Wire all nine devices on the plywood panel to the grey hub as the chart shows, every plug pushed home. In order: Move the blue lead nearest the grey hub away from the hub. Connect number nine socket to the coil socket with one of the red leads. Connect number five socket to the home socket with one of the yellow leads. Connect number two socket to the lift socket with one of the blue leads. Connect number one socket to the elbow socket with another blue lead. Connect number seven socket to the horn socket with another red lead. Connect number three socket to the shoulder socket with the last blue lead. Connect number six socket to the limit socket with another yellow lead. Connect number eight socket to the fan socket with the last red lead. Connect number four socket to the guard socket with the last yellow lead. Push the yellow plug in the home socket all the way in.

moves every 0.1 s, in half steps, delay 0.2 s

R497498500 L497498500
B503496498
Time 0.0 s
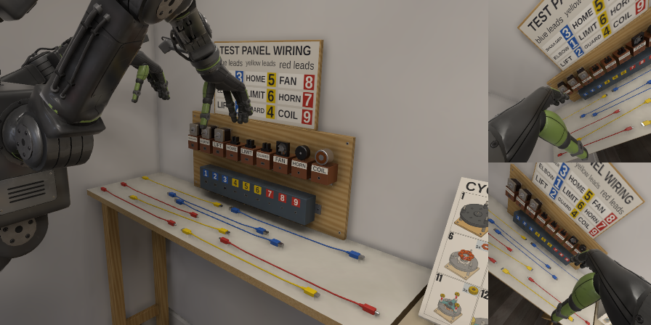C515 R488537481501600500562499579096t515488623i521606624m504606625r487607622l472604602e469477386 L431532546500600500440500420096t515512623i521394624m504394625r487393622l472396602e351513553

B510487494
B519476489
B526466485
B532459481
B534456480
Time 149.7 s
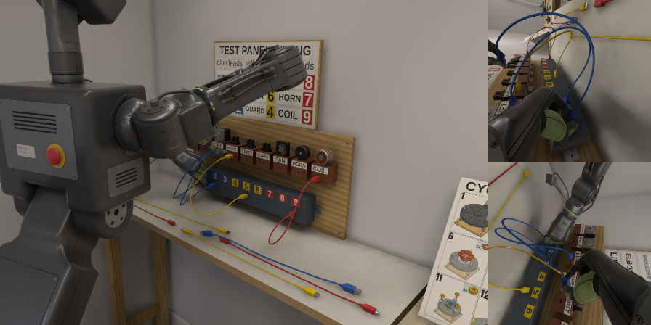C515 R479571547564571530459500591003t516534624i516559625m506545563r490543556l478542551e524508482 L463610586550573546433499574001t518464623i516440625m507455563r490457556l478459551e367531564

L500498500501496497500
L502498499
hold
hold
hold
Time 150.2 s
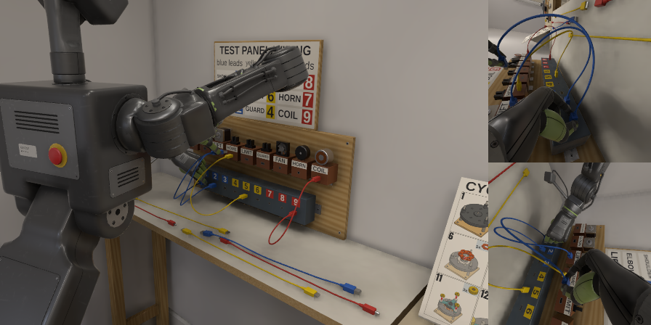C515 R480572547564571529459500591003t516534624i516559625m506545563r490543556l478542551e524508482 L463610586550573547432500573001t517464623i516441625m507455562r490457556l478459551e366531564

hold
Lt503472487i506531485
Lt501490497i502511497
Lt500501500i500499500
Lt500503500i500497500
L501498502t499504500i499495500
Lt498508500i499492499m500501505r500501502l500501501
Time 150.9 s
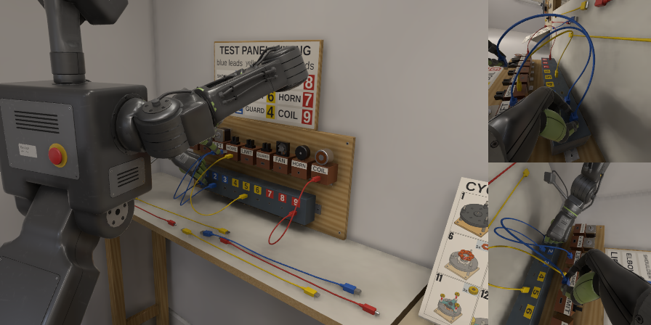C515 R479571547564571529459500591003t516534624i516559625m506545563r490543556l478542551e524508482 L463610586550573547432500573004t518466624i516440626m507455562r490457556l478459551e366531564

Lt498507501i499494500m500501504r500502506l500502505
Li500497500m499501509r500500505l500501504
L495494496r500501503
L481474484t499501500m500500505r500500502l500500502
R496498500501498502500 L463454473500498500500t499500500m500500502r500500502
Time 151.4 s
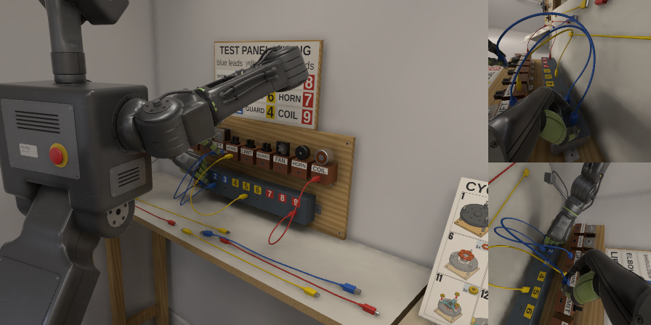C515 R480572547564571529459500591003t516534624i516559625m506545563r490543556l478542551e524508482 L463610586550573547432500573015t516474624i515431625m507457568r490459561l478460555e366531564

R481498511501492502500 L441448479500486500500m500499502r500500502
R466498525500488500500 L420454492500474500500r500500502l501500502
R456498536501484502500e477498528 L410458502500466500500r500500502
R454498539501482502500 L408460511502464499500r500500502
R457498542503482501500 L412460513502464499500r500501501l500500501
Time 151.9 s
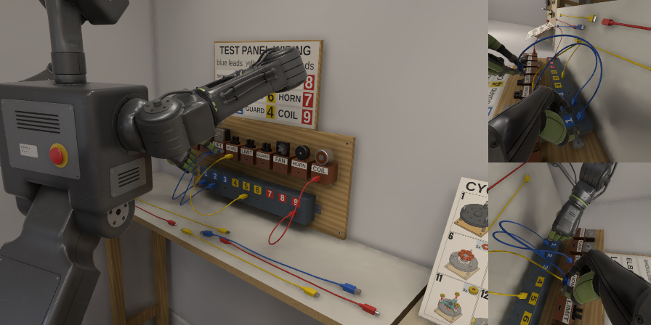C515 R476572550562571533454499589003t516534624i516559625m506545563r490543556l478542551e522508484 L451600582545572553424499565016t515475624i516431625m506457574r490459564l478460557e352520562

R461500547501482502500 L416460515500462500500r500501501l500501501
R465504551501482502500 L419460516500462500500
R470504555502482503500 L421460520501462502500
R477510556502484503500e485514521 L424460520501462502500e443484464
R485516553501484502500e486514520 L429462517501464502500e437504465
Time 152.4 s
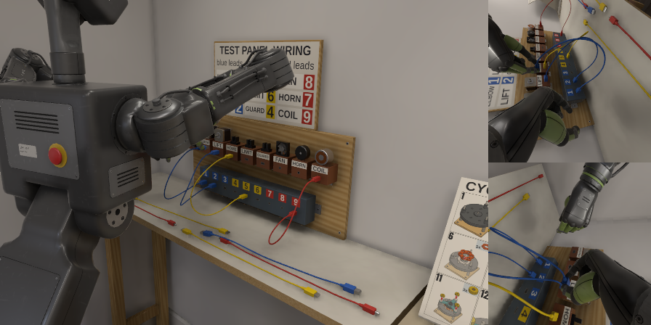C515 R464572564555571543440498580003t516534624i516559625m506545563r490543556l478542551e516509492 L426589587525572565406501535017t515475624i516431625m506456574r490460566l479461560e331510554

R490518546501484502500e493520516 L435466516501466502500e445510467
R495518538502486503500e496522512 L445468514501470502500e456512473
R501514525 L465478507500480500500e471512482
R503506512503496501500 L480486502500488500500e482506490
Le493502497
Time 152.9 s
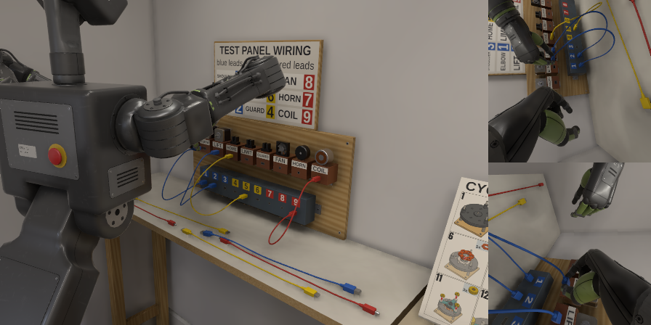C515 R459577579547572551429497570003t516534624i516559625m506545563r490543556l478542551e513514497 L406580592502571570400500503017t515475624i516431625m506456574r490460566l479461560e315510544

R502498499
R501498497 L502496499
hold
hold
hold
hold
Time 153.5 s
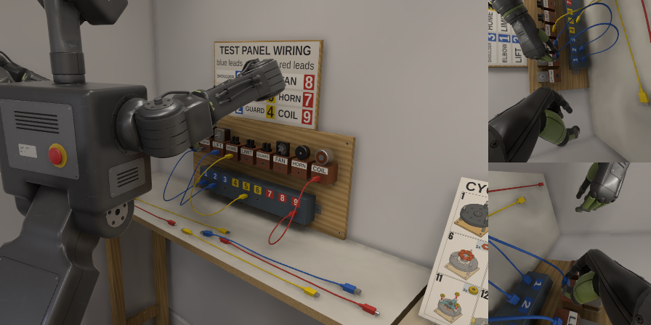C515 R459578581546572553428496569003t516534624i516559625m506545563r490543556l478542551e513515497 L403579593498572570400500497017t515475624i516431625m506456574r490460566l479461560e313511543

hold
R504498495 L502496496
L504496495
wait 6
R503498501501496497500
R506500506501494495500
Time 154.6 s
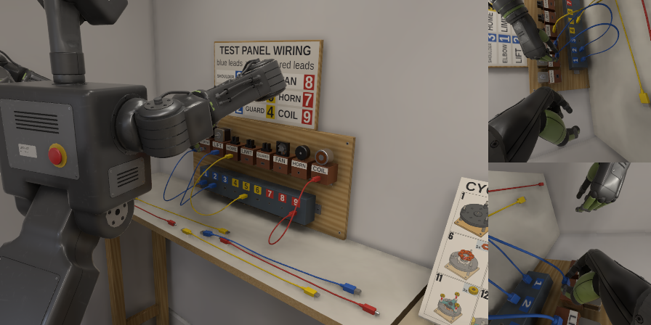C515 R460578580546572553428496569003t516534624i516559625m506545563r490543556l478542551e513515497 L403578592498572570400500498017t515475624i516431625m506456574r490460566l479461560e313511543

R505500509
R505500509
R504502507500498500500
R504500507
R505498504
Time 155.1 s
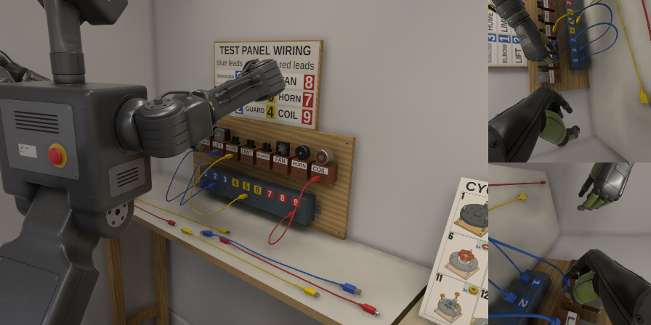C515 R461578583546570554426497567003t516534624i516559625m506545563r490543556l478542551e513515497 L403578592498572570400500498017t515475624i516431625m506456574r490460566l479461560e313511543

R507498500
R507498500
hold
Rt500515495i502484494
hold
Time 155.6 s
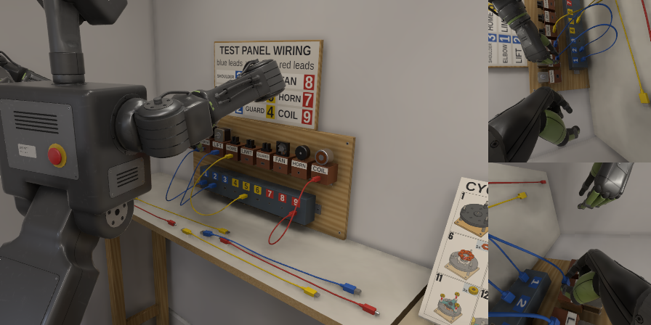C515 R461579584546570555425497566003t517534624i516559625m506545563r490543556l478542551e513516497 L403578592498572570400500498017t515475624i516431625m506456574r490460566l479461560e313511543

hold
R510500501499498498500t502525490i505475488m500500501r500500501
R514500503t504537480i508464478
R517498506501498497500t504538480i508463478
R520498507500498496500t504539479i508463477
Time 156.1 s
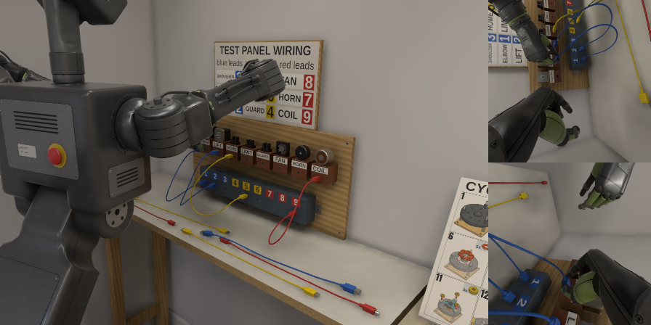C515 R462579584545570555424498565002t517534624i516558625m507545563r490543556l478542551e513515497 L403578592498572570400500498017t515475624i516431625m506456574r490460566l479461560e314511543

R520500507498498497500i508462477m500500499r500500499
R522500510t503537480
R524500509499502498500
R526500508
R525502511501502497500
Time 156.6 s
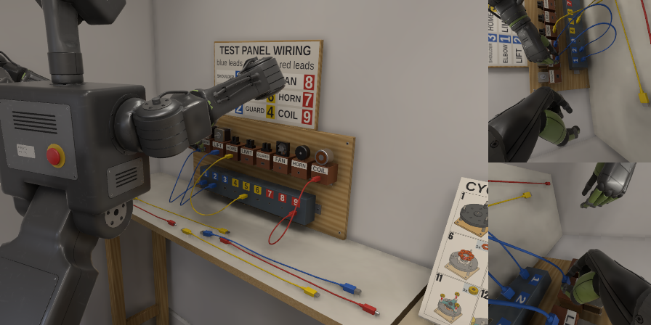C515 R463579585545571555422500563001t517536623i516559625m507545563r490543556l478542551e513514497 L403578592499571570400500497017t515475624i516431625m506456574r490460566l479461560e314511543

R523504514
R523500514
R521498511
R520500509
R517502506
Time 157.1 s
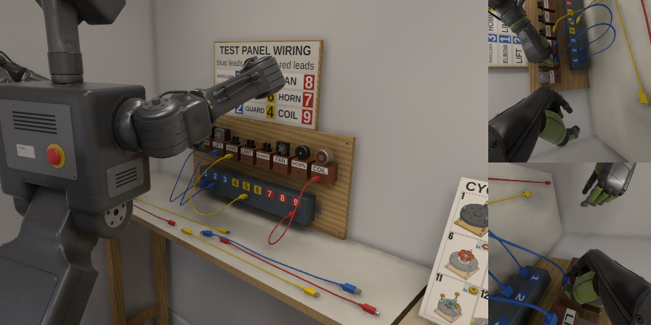C515 R464579586545571555422501562001t517536623i516560625m507545563r490543556l478542551e513514497 L403578592499571570400500498017t515475624i516431625m506456574r490460566l479461560e314511543

R511500503502504499500
R503498501503506501500
R503498501t501535481i508460475
hold
hold
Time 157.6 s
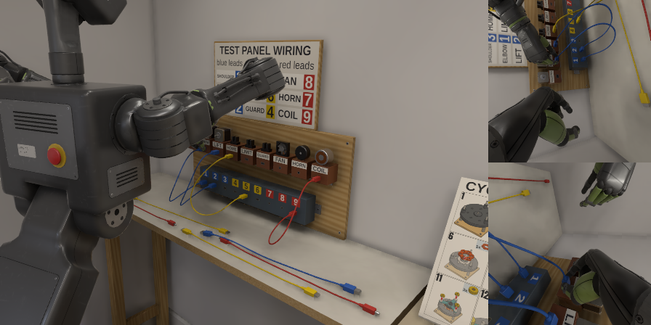C515 R463579585546570555423500564001t517536623i516560625m507545563r490543556l478542551e513514497 L404578592498572570400500498017t515475624i516431625m506456574r490460566l479461560e314511543

Rt502528487i506468484
Rt500510497i501488496
Rt500499500i500501500
Rt500497500i500503500
Rt500496500i500505500
Rt499492500i500508500m500499505r500498504l500498504
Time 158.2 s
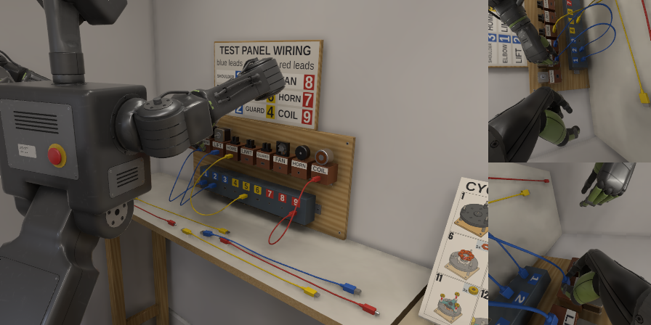C515 R463579586546570555423500564003t516534624i516560625m507545562r490543556l478542551e513515497 L403578592499572570400500498017t515475624i516431625m506456574r490460566l479461560e314511543

Rt499493501m500499504l500499503
Ri499503500m500499509r500498507l501498506
R496494493m500500506r500500504
R482476478502502499500m500500506r500500504l501499504 L501498497
R467462461502504496500i500499500m500500502e486468499 L499500498503498501500e497514502
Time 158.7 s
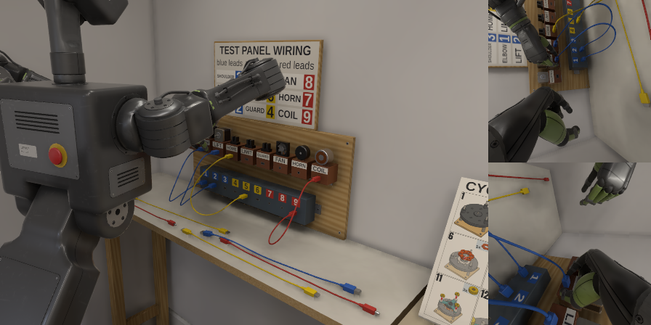C515 R464579586546570555424500564016t515525624i515569625m507543568r490541561l478540555e513515497 L403578592499572570400500498017t515475624i516431625m506456574r490460566l479461560e313511543

R464474447501516497500m500500502r500500502e477472509 L493506500503492501500e496524505
R467496438500530500500l500500501e472490519 L486514499500486500500
R471508436501536502500r500499501e467500527 L486518499499482498500e495532508
R475514438501536502500e460504531 L486520499500482500500e495540508
R477516439500536500500e452506533 L482520501500482500500e496536505
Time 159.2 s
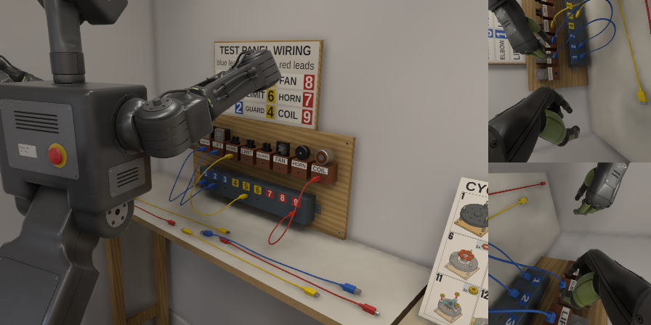C515 R456574575553569549432500573016t515525624i515569625m507543574r490541565l479539559e509510499 L401580593494571570400500492017t515475624i516431625m506456574r490460566l479461560e312515543

R477520439498538501500e447510536 L482518501500482500500e495532503
R476522440500538500500 L479518501500482500500e494532501
R478524443500538500500 L478518502500482500500e496532500
R479526445500538500500 L476518503502482499500e495530499
R481528449500536500500e450548533 L476518503502482499500e496524500
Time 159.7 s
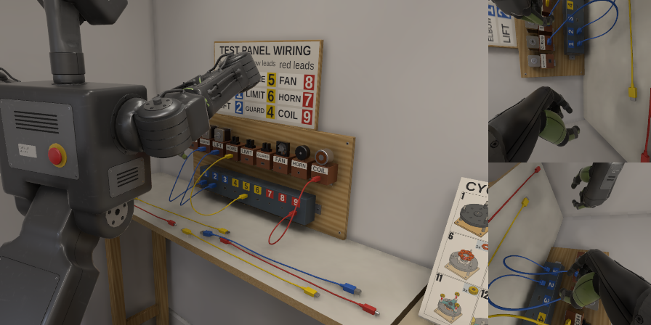C515 R450579558566570529461499592016t515525624i515568625m507543574r490540566l479539559e496512507 L396586594482571568403500474017t515475624i516431625m506456574r490460566l479461560e311524545

R482532450500536500500e460578531 L474520504501482502500e496520500
R484534454500538500500e462588525 L473522505501482502500e498514501
R488536456500536500500e453548519 L471522506500482500500
R490538460500536500500e438500514 L469522507500482500500
R490540464501538497500e433492512 L467522508500482500500
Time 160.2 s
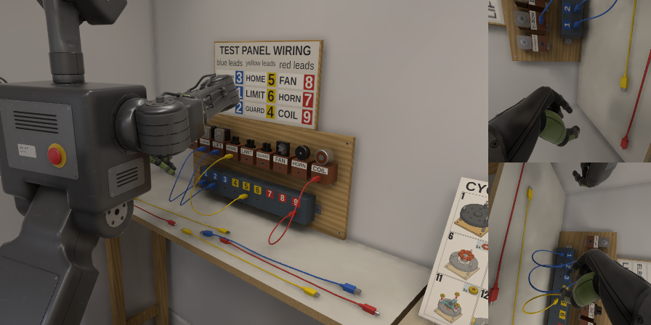C515 R444588544571571504496499600016t515525624i515568625m507543574r490540566l479539559e484528516 L387593595470571564409500458017t515475624i516431625m506456574r490460566l479461560e310531544

R492540467500536500500e447506509 L467522508500482500500
R497544472500536500500e455516506 L470520509500482500500
R501546474500536500500e461524505 L472522508501484502500
R502546480501536502500e474534504 L472518508501484502500
R504548484501536502500e482540501 L471518506500484500500
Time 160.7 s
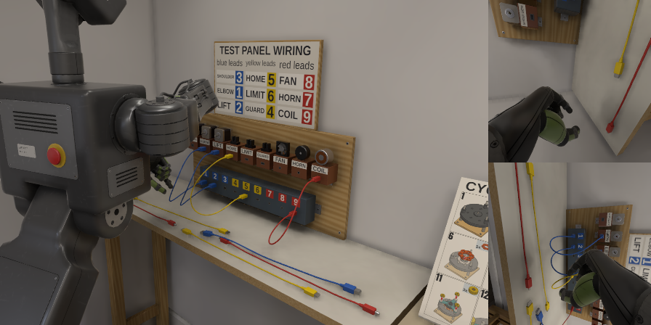C515 R442600533568570480530498595016t515525624i515568625m507543574r490540566l479539559e469530519 L378599598460571557418500443017t515475624i516431625m506456574r490460566l479461560e309533544

R505550485500536500500e484542500 L471518506500484500500
R507550489500534500500e490542499 L473518505500484500500
R513538499501528502500e505538497 L485526509502488499500
R520528509501520502500e514528496 L497534514500492500500
R518518510500510500500e508516498 L503528510
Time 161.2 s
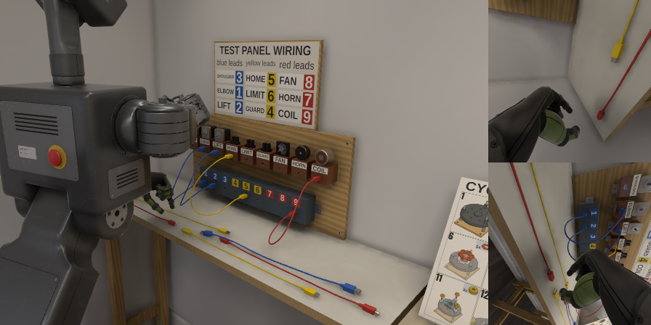C515 R442614529557571458561498579016t515525624i515568625m507543574r490540566l479539559e464540519 L369605600451571550428500431017t515475624i516431625m506456574r490460566l479461560e309536544

R510508505500504500500e502510499 L502514503500498500500
Re502506499
R501498497 L500498496
hold
hold
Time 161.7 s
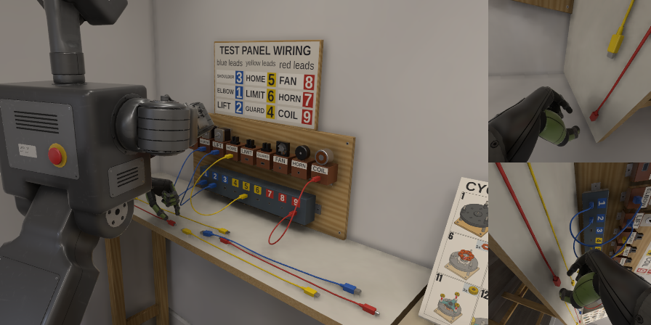C515 R446619531552571452569499572016t515525624i515568625m507543574r490540566l479539559e466545518 L369612602449571548431500428017t515475624i516431625m506456574r490460566l479461560e312537547

hold
hold
R500504496501498502500 L501524495e503520501
R498510497501496502500e501514497 L502550492503502501500e511534507
R499514498501496502500e501522497 L500550493e511528507
R499516498e502522496 L501538495
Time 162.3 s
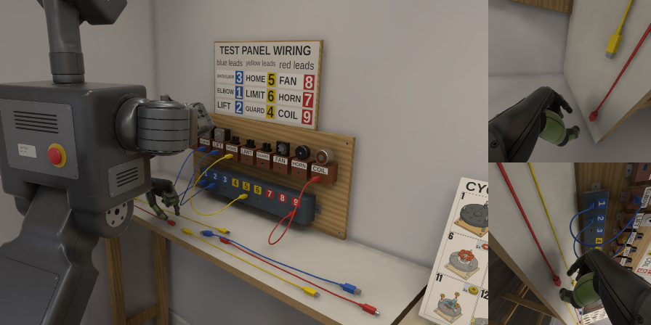C515 R445619530552571453568499573016t515525624i515568625m507543574r490540566l479539559e467545518 L369614602449571548431500428017t515475624i516431625m506456574r490460566l479461560e313539547

R501518497e498520497 L502526496
R501516497e498518497 L502518496
R501510497 L501508497
hold
hold
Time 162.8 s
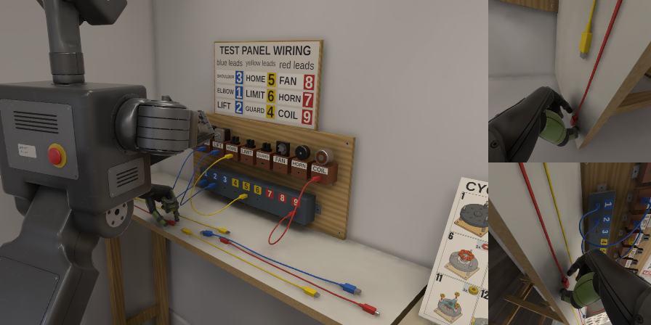C515 R445624531552572454567499574016t514525624i515568625m507543574r490540566l479539559e467551517 L369624601449570550430500428016t514475624i515431625m506456574r490460566l479461560e316544549

R500498496t501505500i500495500 L498498497t501495500i500504500
R498496497 L498496497
Rt501505500i500495500 Li500505500
R499496498t501504500i501495500 L501496497t501496500i500505500
Rt501504500i501495500 Lt500496500i500505500
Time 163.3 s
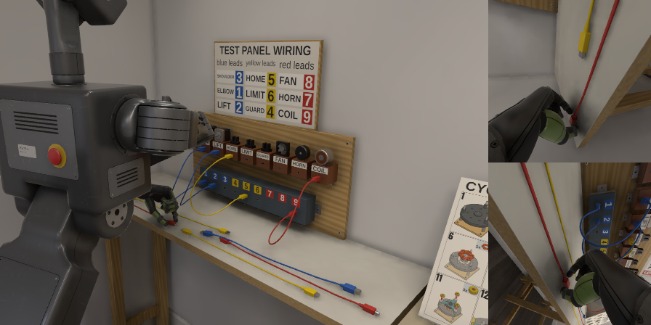C515 R445624530552572454567499574009t514529624i515565625m507543574r490540566l479539559e467551517 L368624601449570550430500428011t515471624i515434625m506456574r490460566l479461560e316544549

Rt501504500i501495500 L501496497t500496500i500505500
Rt500504500i500495500 Lt500496500i500505500
Rt500504500i500495500 Lt500496500i501505500
R501496497t500502499i500497499 L501492497t500496500i501506500
R500480496t500506498i501493497m500500498r500501499l500501499e498476504 L500476496t501497499i501504499
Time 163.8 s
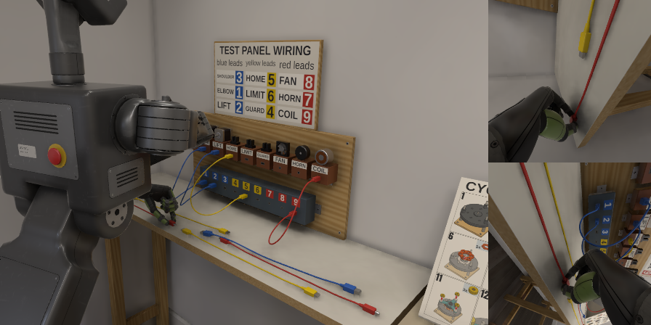C515 R445624531552572454567499574002t515534625i516559626m507543574r490540566l479539559e467551517 L368624601449571550430500428003t515466624i516441626m506456574r490460566l479461560e315544549

R498460492500498500500t501510496i502490495m500500497r500500497l501500497e497458507 L500456496t501492497i501508496m500500498r500500498l500499498
R495442484500490500500t501511496i502490496m500500497l501500497e495444508 L512440500t501488496i501511495m500500497r500500497l501500497
R497428476498480501500t501511497m500500497r500500497l501500497e501428506 L525432503m500500497r500500497l501499497
R517418478498474501500t501511497m500500497r500500497l500500497e522422501 L542428491500502500500m500500497r500500497l501499497e502488503
R540416485500472500500i501490497m500500497r500500497 L554428477m500500497r500500497e518480515
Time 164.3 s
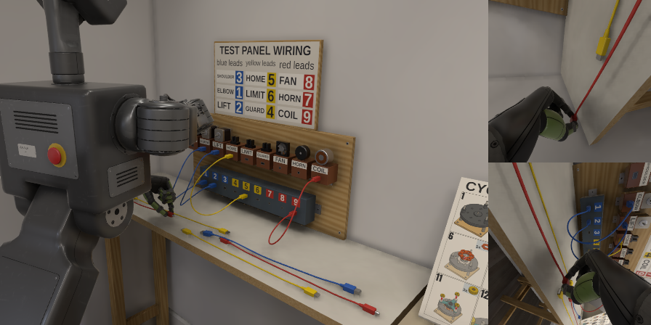C515 R444614528555572457563499578000t515535624i516557625m507543571r490540563l479539557e466543519 L370614601450571550430501428001t515465624i516443625m506456572r490460564l479461557e313541547

R561424494500474500500m500500497r500500497l500500498e568436485 L556434462501502502500m500500497r500500497l500500498e529474518
R574432502499474498500e584450477 L557438452501504502500m500500497r500500497l500500498e531478521
R579438507499476498500m500500497r500501498l500501498e584450468 L556444445498504501500e533482524
R579440507500476500500e579428457 L554440447m500500497r500499497l500499498e539478523
R581444507500474500500i502489496m500500497r499501498e579424446 L554438449500502500500e548474525
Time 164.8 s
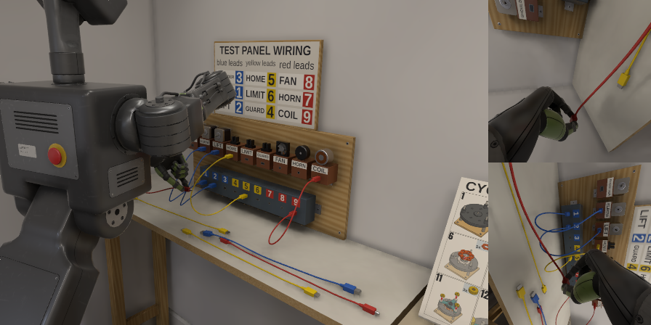C515 R458593528564572472540499592000t515535624i516557625m507544567r491540559l479539553e482523516 L385596593451571551428500431001t515465624i516443625m506456567r490460559l479460554e319535551

R583444506499474498500 L556434450m500500497l500499498
R583446506499474498500m500501498r499501499l500501499 L556434450500502500500m500500497r499499499
R586448504500472500500 L556436446498504501500
R587448501499468503500 L557440440500504500500
R579452499500470500500r500502499l500501499 L553448440500504500500m500499500r500498499e575466516
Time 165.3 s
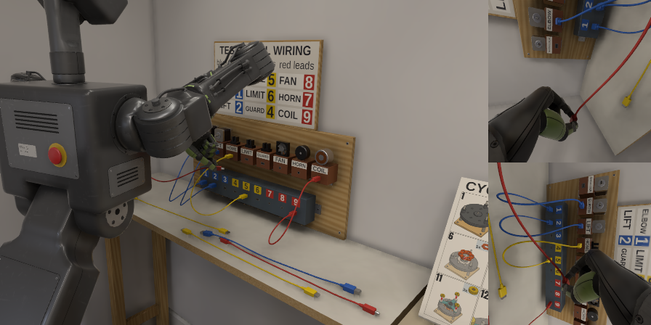C515 R481578531569571489516500599001t515535624i516557625m507544563r490541557l478541552e505505499 L400579579453571552426500432001t515465624i516443625m506455563r490459557l478459551e332528558

R547470497500482500500 L531468463e546474507
R515490498500494500500 L509488488
L496500500500500500500
hold
hold
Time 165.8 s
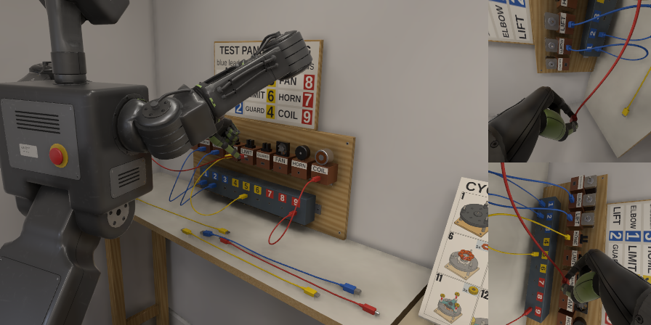C515 R496570531570572501498500600001t515535624i516557625m507545563r490543556l478542550e523500476 L410570569454571553425500434001t515465624i516443625m507455563r490457556l478459551e346521561

L501498497
hold
hold
B499498494
B495494480
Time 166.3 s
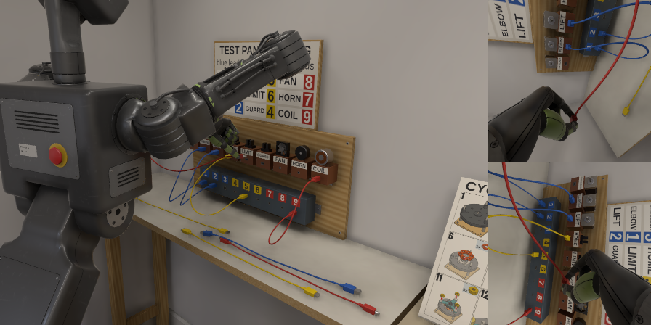C515 R495570532570571501499500600001t515535624i516557625m507545563r490543556l478542550e523500476 L409571570454571553425500434001t515465624i516443625m507455563r490457556l478459551e346521561

B491490463
B487486449
B485484440
B484483437
R499498498500498500500 B485484439
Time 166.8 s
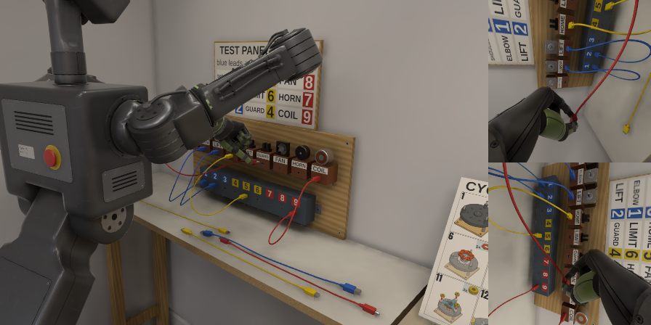C515 R507570514570571492511500599001t515535624i516557625m507545563r490543556l478542550e527500459 L426571563461571559417500445001t515465624i516443625m507455563r490457556l478459551e360521562

B487486447
R496498501500500500500 Lt502488496 B490489459
B494493476
hold
hold
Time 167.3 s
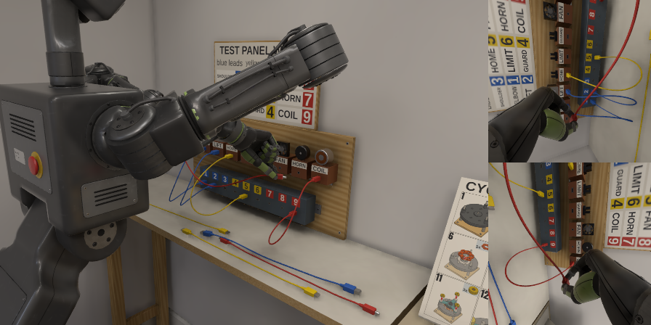C515 R521570483567572479530500595001t515535624i516557625m507545563r490543556l478542550e530500423 L451570547473571566408500462001t515465624i516443625m507455563r490457556l478459551e388521560

R496498505
hold
hold
hold
hold
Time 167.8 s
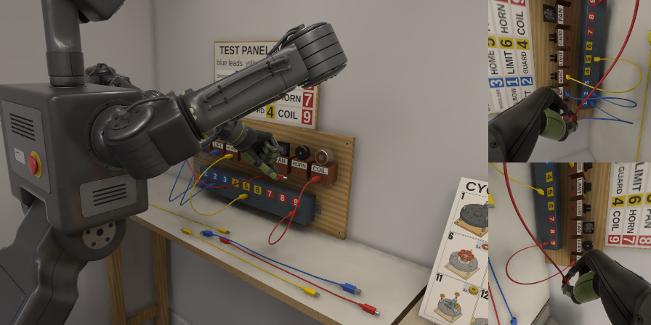C515 R521571483567572479530500595001t515535624i516557625m507545563r490543556l478542550e529500421 L451571547473571565407500462001t515465624i516443625m507455563r490457556l478459551e389521559

hold
hold
R506504508500488500500 L524518487500516500500
R516508516500478500500 L550536472498532499500
R520510517500474500500 L561542468498538499500
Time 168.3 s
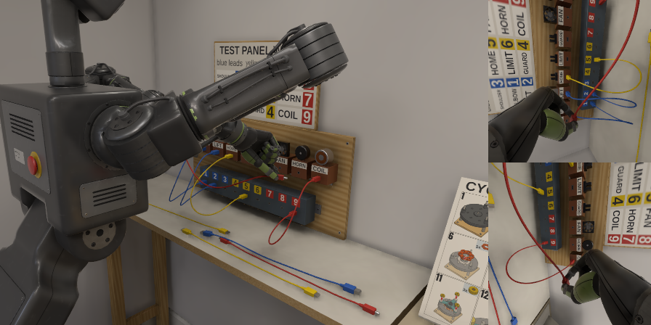C515 R521571483567572480529500596001t515535624i516557625m507545563r490543556l478542550e529500421 L452571547475571566407500464001t515465624i516443625m507455563r490457556l478459551e389521559

R518510516500474500500 L561542468498538499500
R515506513502474501500t502511497i501490497 L561542471500538497500e518522500
R512504510502474501500 L560542472500538497500e516522500
R511502509503474500500e514534452 L558542475498538499500e513522498
R511502509501476498500e514536459 L559540477497538497500e514520499
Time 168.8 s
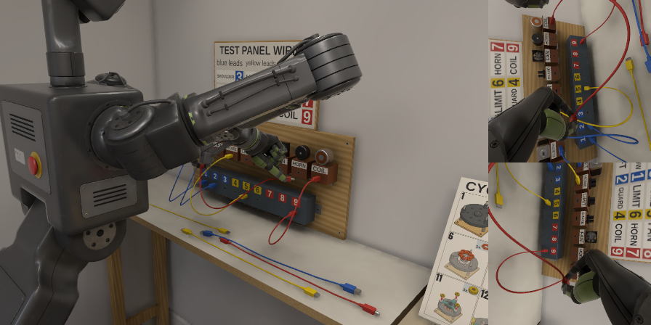C515 R526573488570572496505500600001t515535624i516557625m507545563r490543556l478542550e533504412 L470584539499572570400501498001t515465624i516443625m507455563r490457556l478459551e396528559

R512504510500476500500e511534459 L562542479497538497500
R512506510502476501500e508536460 L562542482498538499500
R512506510502476501500e504528464 L564542483498538499500
R511506509500478500500 L567540486498538496500
R509508508500478500500 L568540487498540496500
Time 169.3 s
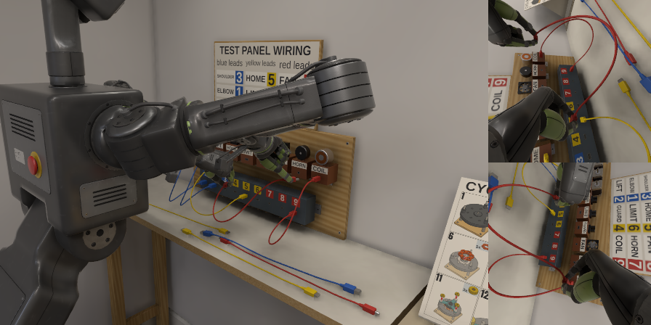C515 R530575492569571513482500598001t515536624i516558626m507545563r490543556l478542550e536513400 L489596533523573565406501533001t515465624i516443625m507455563r490457556l478459551e401533558

R508506509502476501500 L570536491497538497500
R508504509502478501500e501520477 L566534493498534499500
R509504508501482498500e501520483 L558528494498530499500
R505502504501488498500e501510490 L539518497498522499500
R500500503500494500500 L521508500500512497500
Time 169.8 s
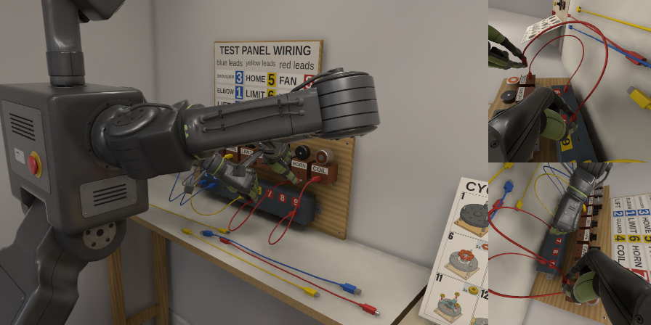C515 R533577495565571527462499592001t515536624i516558626m507545563r490543556l478542550e536517393 L508607530544573552422503562001t515465624i516443625m507455563r490457556l478459551e409538555

L506500500500506497500
hold
L497498500
hold
hold
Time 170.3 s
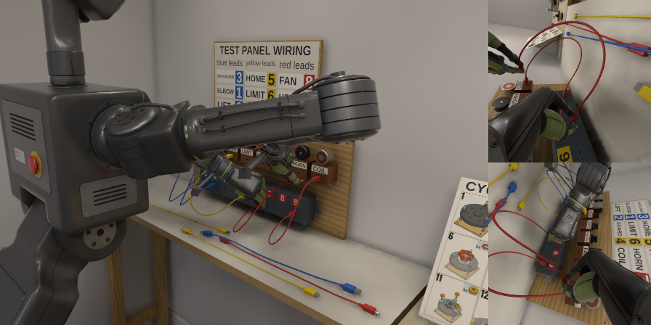C515 R534578496564571530458500591001t515536624i516558626m507545563r490543556l478542550e536518391 L513609529549573548428504569001t515465624i516443625m507455563r490457556l478459551e413539554

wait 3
L496498502
R493496502 L495498503
hold
R496498502
hold
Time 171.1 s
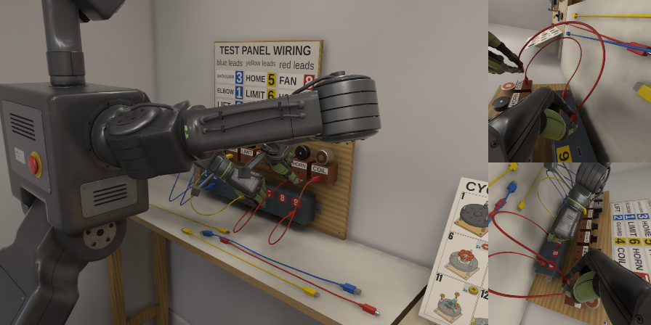C515 R533578496564571530458499591001t515536624i516558626m507545563r490543556l478542550e536518392 L513609530549573548428504569001t515465624i516443625m507455563r490457556l478459551e412539554

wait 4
L500502506503500500500
L502504510506502500500
L505504510
L508502506503500500500
L507502504
